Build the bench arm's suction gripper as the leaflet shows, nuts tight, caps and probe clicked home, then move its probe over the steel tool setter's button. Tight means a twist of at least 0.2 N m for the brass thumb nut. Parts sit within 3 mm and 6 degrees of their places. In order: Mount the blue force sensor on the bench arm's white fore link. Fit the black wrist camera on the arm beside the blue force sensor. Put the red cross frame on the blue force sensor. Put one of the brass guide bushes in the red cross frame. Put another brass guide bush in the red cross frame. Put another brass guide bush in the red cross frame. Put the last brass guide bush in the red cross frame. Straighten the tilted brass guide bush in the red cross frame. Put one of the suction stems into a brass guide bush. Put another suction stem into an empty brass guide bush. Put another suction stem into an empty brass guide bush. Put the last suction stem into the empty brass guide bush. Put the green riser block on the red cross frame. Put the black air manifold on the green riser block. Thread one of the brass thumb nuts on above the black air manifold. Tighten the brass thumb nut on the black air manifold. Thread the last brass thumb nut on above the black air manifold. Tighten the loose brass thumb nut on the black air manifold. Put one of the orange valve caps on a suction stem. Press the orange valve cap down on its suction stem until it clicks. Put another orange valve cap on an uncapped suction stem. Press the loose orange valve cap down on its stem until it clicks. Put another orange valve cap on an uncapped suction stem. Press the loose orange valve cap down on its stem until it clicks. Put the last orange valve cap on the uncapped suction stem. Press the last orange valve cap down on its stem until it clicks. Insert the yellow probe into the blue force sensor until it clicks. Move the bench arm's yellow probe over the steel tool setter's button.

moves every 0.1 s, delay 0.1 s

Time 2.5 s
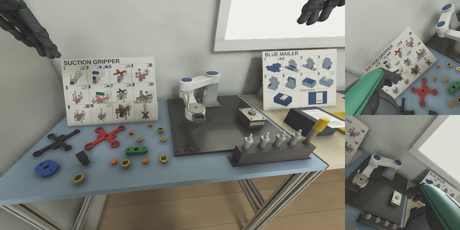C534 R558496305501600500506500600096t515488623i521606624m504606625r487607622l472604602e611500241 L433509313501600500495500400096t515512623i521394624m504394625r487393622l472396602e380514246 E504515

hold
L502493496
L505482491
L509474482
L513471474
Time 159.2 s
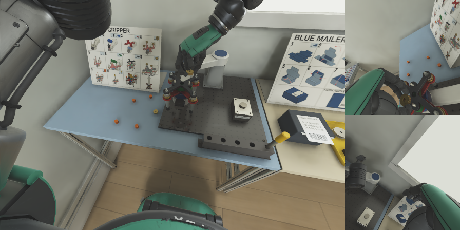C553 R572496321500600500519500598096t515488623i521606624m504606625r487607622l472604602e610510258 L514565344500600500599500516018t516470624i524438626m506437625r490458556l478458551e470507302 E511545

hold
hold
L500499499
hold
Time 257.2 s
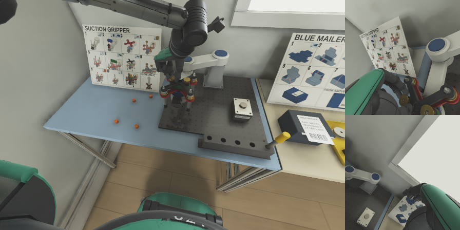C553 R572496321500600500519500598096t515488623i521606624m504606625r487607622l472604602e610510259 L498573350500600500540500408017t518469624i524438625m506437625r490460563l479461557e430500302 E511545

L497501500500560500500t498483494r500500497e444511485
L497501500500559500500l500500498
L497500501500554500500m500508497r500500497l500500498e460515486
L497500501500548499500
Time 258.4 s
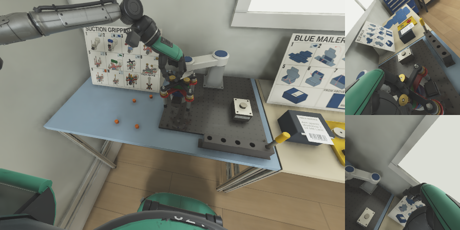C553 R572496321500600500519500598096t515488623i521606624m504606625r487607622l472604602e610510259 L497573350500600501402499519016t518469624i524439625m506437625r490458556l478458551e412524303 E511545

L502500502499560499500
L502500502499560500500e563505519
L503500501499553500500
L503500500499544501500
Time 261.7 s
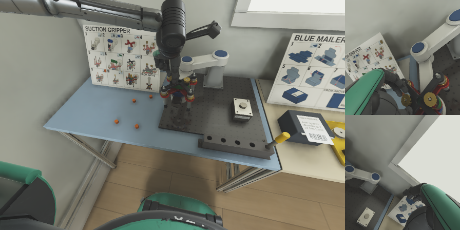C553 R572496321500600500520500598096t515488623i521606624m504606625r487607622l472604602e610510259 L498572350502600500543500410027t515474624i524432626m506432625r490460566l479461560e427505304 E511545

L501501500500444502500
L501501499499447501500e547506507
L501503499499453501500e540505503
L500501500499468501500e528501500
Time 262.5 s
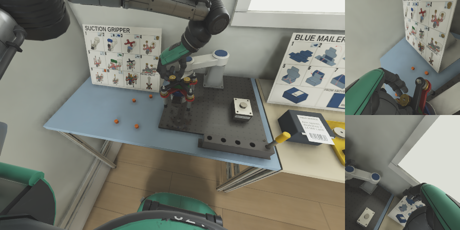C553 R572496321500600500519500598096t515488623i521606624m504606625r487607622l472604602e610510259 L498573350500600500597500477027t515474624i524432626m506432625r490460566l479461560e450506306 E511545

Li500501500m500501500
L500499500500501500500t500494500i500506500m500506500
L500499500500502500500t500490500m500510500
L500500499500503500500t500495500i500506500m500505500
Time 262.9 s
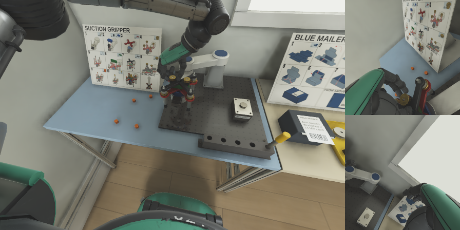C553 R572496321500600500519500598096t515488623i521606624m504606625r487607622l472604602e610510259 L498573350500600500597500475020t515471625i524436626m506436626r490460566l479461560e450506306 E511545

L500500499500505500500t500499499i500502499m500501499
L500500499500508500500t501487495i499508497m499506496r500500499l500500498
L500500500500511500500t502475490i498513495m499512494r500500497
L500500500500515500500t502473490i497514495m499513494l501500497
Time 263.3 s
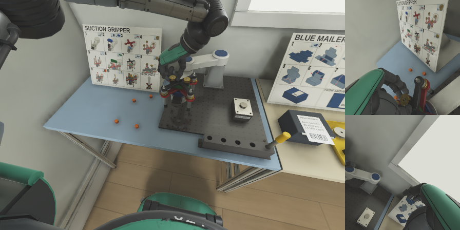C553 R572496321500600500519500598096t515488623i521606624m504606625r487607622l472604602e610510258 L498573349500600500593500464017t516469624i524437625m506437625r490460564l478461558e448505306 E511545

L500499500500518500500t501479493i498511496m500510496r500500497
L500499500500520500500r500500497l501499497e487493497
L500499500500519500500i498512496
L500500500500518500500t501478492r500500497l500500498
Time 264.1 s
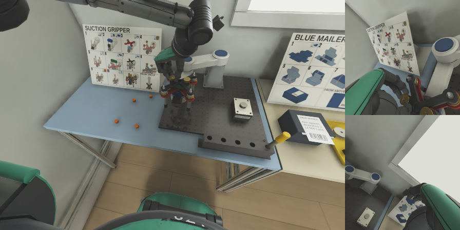C553 R572495321500600500519500598096t515488623i521606624m504606625r487607622l472604602e610510259 L498573350500600500565500424016t516469624i524437625m506438625r490459558l479460553e438502305 E511545

Lt500475490i497514495
L500500500500501500500l500499499
Lt501472488i497516494m499513494r499499499
Lt502471488
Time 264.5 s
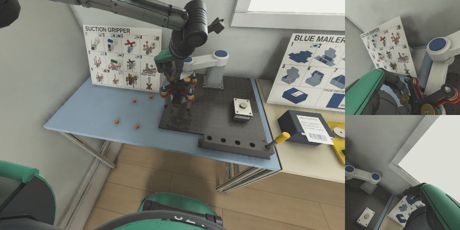C553 R572496321500600500519500598096t515488623i521606624m504606625r487607622l472604602e610510259 L498573350500600500559500420016t516469624i523437625m505438625r490458556l478458551e435502304 E511545

hold
Lt502471488
L499499500
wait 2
L499499500500503500500
L498499499500506500500
L498499499501509500500
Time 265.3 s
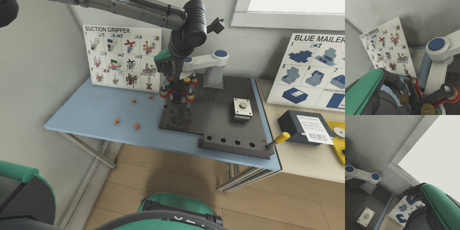C553 R572496321500600500519500598096t515488623i521606624m504606625r487607622l472604602e610510258 L498573350500600500556500417016t516469624i523437625m505438625r490457556l478458551e434502304 E511545

L499499500500511500500
L499499500500512500500
L499499500500512500500t500471488i498517494
L499499500500513500500
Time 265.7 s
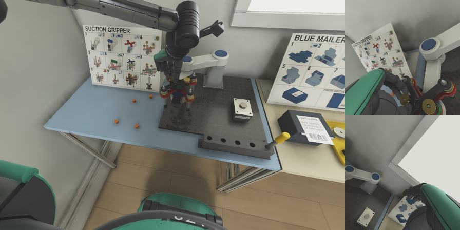C553 R572496321500600500519500598096t515488623i521606624m504606625r487607622l472604602e610510259 L498573350500600500542500409016t517469624i523437625m505439624r490457556l478458551e429502303 E511545

L499499500500513500500
L499499500500512500500t498471487m501511495e488499496
L499499500500512500500
L499499500500512500500
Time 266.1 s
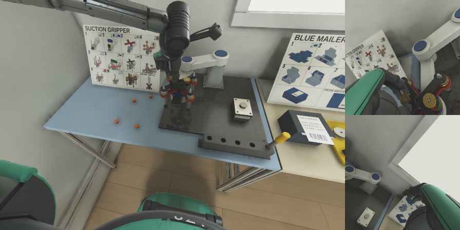C553 R572496321500600500519500598096t515488623i521606624m504606625r487607622l472604602e610510259 L498573350500600501525501403016t516469624i525438625m506439625r490457556l478458551e425502301 E511545

L499499500500512500500
L499500500500513500500
L499500500500513499500
L499499500500512499500e490501496
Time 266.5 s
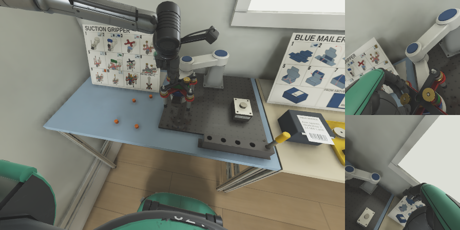C553 R572496321500600500519500598096t515488623i521606624m504606625r487607622l472604602e610510259 L498573350500600501509501400016t514469624i525438625m507439625r490457556l478458551e421503301 E511545

L499499500500512500500
L500500500500512500500
L499500500499512500500t502471488
L499499500499512500500
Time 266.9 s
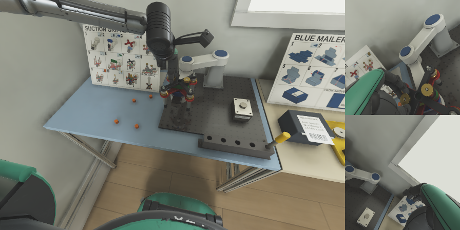C553 R572496321500600500519500598096t515488623i521606624m504606625r487607622l472604602e610510259 L497573350500600501490501401016t514469623i525438625m507439625r490457556l478458551e415504299 E511545

L499500500500513500500
L500500499500513500500
L500499499500512500500
L500499500500512500500
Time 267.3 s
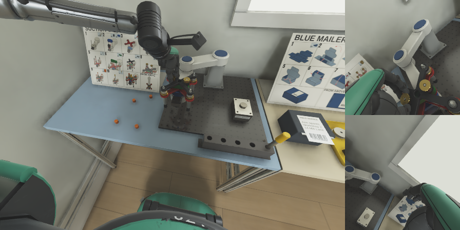C553 R572496321500600500519500598096t515488623i521606624m504606625r487607622l472604602e610510258 L497573350500600501472501404016t514469624i525437625m507439625r490457556l478458551e412506298 E511545

L500499499500512500500e492501496
L500499499499512500500
L500499500499512500500
L500499499500509499500t503471488i496518493
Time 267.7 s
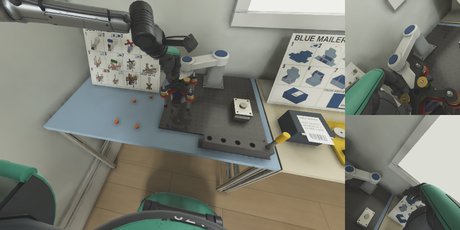C553 R572496321500600500519500598096t515488623i521606624m504606625r487607622l472604602e610510258 L497573350500600501456501410016t515469624i525437626m507439625r490457556l478458551e409507296 E511545

L500499499500506499500
L500499499500505500500
L500499499500505500500
L500499499500504500500
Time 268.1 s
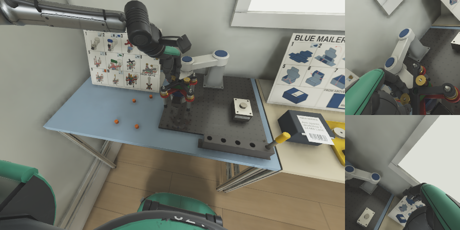C553 R572496321500600500519500598096t515488623i521606624m504606625r487607622l472604602e610510258 L497573350500600501449501414016t516469624i524437626m507439625r490457556l478458551e407508296 E511545

L500499499500505500500
L500499499500508500500
L500499499500510500500
L500499499500512500500
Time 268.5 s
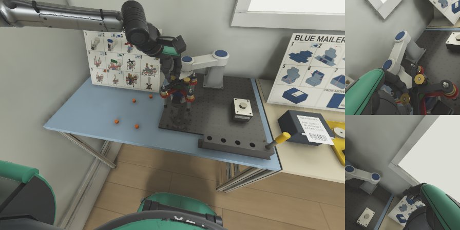C553 R572496321500600500519500598096t515488623i521606624m504606625r487607622l472604602e610510258 L497573350500600501441501420016t516469624i524437626m507439625r490457556l478458551e406510295 E511545

L500499499500512500500
L500499499500509500500
L500499499500506500500e500498499
L500499499500505500500
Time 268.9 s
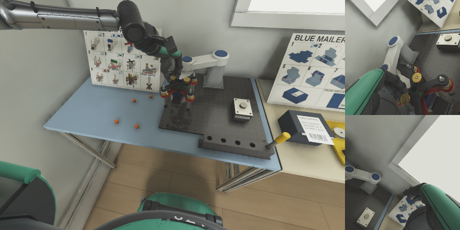C553 R572496321500600500519500598096t515488623i521606624m504606625r487607622l472604602e610510258 L497573350501600501431501427016t517469624i524437626m507439625r490457556l478458551e405511295 E511545

L500499499500505500500
L500499499500504500500
L500499499500505500500
L500499499500508500500
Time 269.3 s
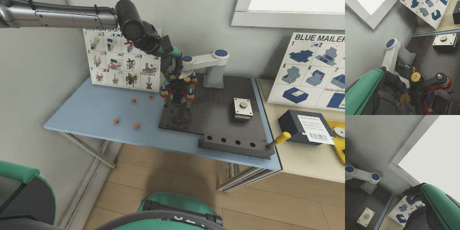C553 R572495321500600500519500598096t515488623i521606624m504606625r487607622l472604602e610510258 L497573350501600501427502432016t517469624i524437626m507439625r490457556l478458551e405510295 E511545

L500499499500511500500
L500499499500512500500t499471488m499511495
L500499499500512500500
L500499499500509500500
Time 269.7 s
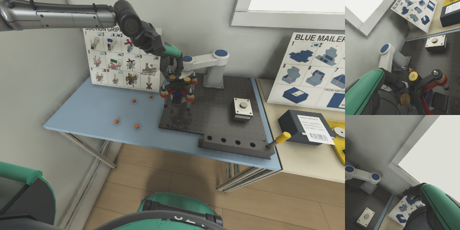C553 R572495321500600500519500598096t515488623i521606624m504606625r487607622l472604602e610510258 L497573350501600501416501445016t517469624i524437626m506439625r490457556l478458551e404513295 E511545

L500499499500506500500
L500499499500505500500
L500499499500505500500
L500499499500504500500
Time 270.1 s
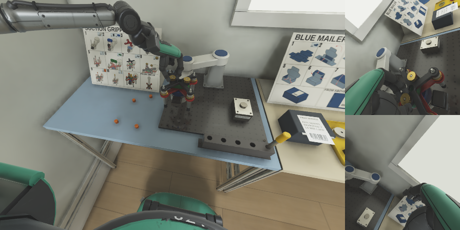C553 R572495321500600500519500598096t515488623i521606624m504606625r487607622l472604602e610510258 L497573350501600501412502452016t517469624i524437626m505439625r490457556l478458551e404515296 E511545

L500499499499504500500
L500499499500505501500
L500499499500505501500t498472488
L500499499500504500500
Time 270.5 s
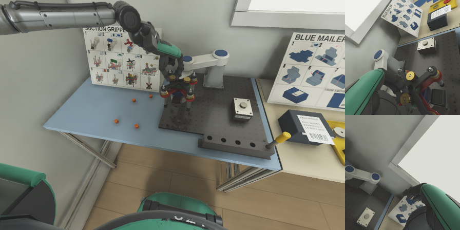C553 R572495321500600500519500598096t515488623i521606624m504606625r487607622l472604602e610510258 L497573350500600501410501457016t517469624i524436626m505439625r490457556l478458551e404516296 E511545

L500499499500504500500
L500499499500505500500
L500499499500505500500
L500499499500504500500t497472488m500510495
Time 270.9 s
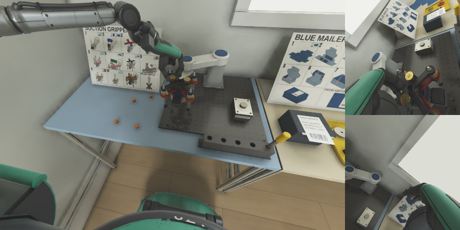C553 R572495321500600500519500598096t515488623i521606624m504606625r487607622l472604602e610510258 L497573350501600501407501462016t516469624i524437626m505439625r490457556l478458551e404517297 E511545

L500499499500504500500
L500499499500505500500
L500499499500505500500
L500499499500505500500
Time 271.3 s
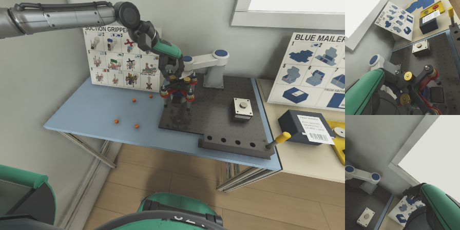C553 R572495321500600500519500598096t515488623i521606624m504606625r487607622l472604602e610510258 L497573350501600501405501468016t516468624i524437626m505439625r490457556l478458551e404518297 E511545

L500499499500505500500
L500499499500504500500e502498501
L500499499500504501500
L500499499500504501500
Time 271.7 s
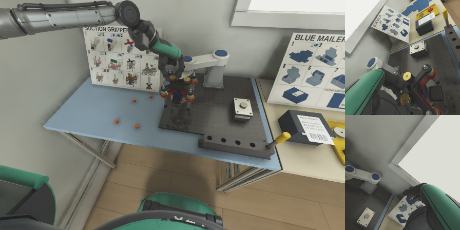C553 R572496321500600500519500598096t515488623i521606624m504606625r487607622l472604602e610510258 L497573350501600501404501472016t516468624i524437626m505439625r490457556l478458551e405518297 E511545

L499499499500504500500
L499499499500504500500t496472488i497519492
L500499499500504500500
L500499499500503500500
